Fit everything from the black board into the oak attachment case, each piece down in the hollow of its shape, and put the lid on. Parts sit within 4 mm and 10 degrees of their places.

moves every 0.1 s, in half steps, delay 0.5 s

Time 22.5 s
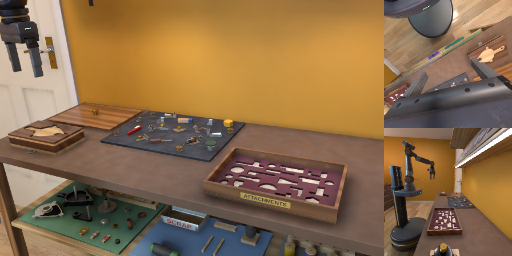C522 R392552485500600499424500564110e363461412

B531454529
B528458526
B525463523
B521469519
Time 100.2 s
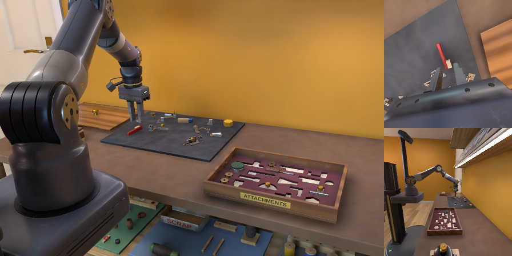C522 R443617561500600499418500558030e437514489

R500522498500498500500
R500516498
R500508498
R500502498
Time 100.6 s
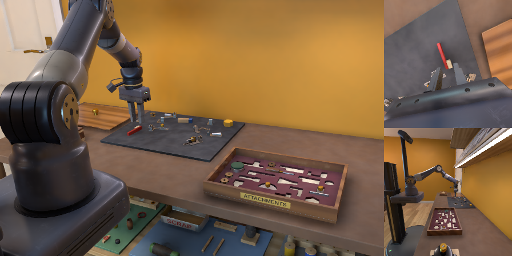C522 R444619561500600499418500558030e437515489

hold
R501500496500500500482
hold
R500498498
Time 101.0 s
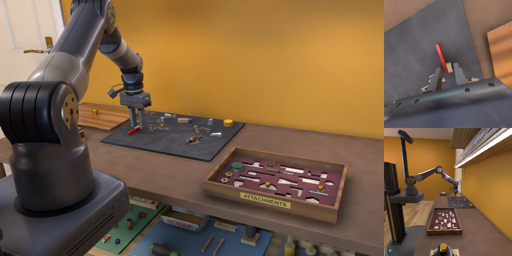C522 R444624561500600499418500557030e437518491

hold
hold
R500498498502500500493
hold
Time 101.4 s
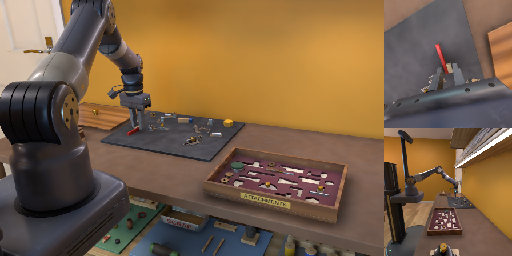C522 R444624561500600499418501557020e437518491

hold
R500486498500502500504
R501474496
R503462495
R508454492500496500500
